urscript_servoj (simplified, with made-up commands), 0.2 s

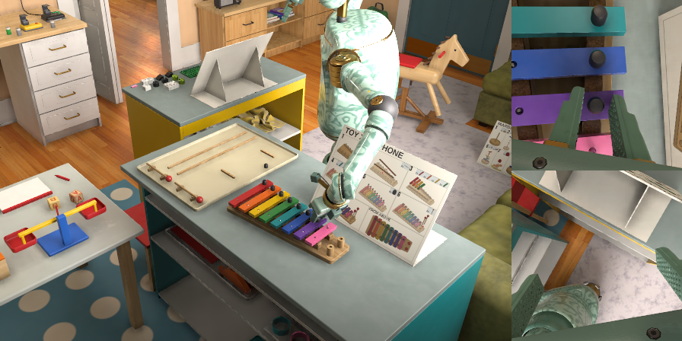R joints 58 128 -18 137 -84 85 -175, 327 -363 382, 41 -2 -91, -2 -100 1, 110. L joints 90 113 -115 63 -67 89 -149, 171 704 70, 28 -41 -87, -82 -57 0, 26. Torso joints 284. Base. Camera 258 2058 1127, 7 -83 -55, -100 -8 0
right: servoj([1.0051, 2.2255, -0.3217, 2.3980, -1.4670, 1.4858, -3.0501])
right: rq_move(0)
left: servoj([1.5689, 1.9781, -2.0085, 1.1011, -1.1687, 1.5511, -2.6001])
left: rq_move(195)
set_torso([0.284])
set_base([0.000, 0.000, 0.0000])

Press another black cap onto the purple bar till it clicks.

right: servoj([1.0083, 2.2268, -0.3246, 2.3975, -1.4666, 1.4859, -3.0500])
left: servoj([1.5680, 1.9794, -2.0083, 1.1033, -1.1683, 1.5535, -2.6000])
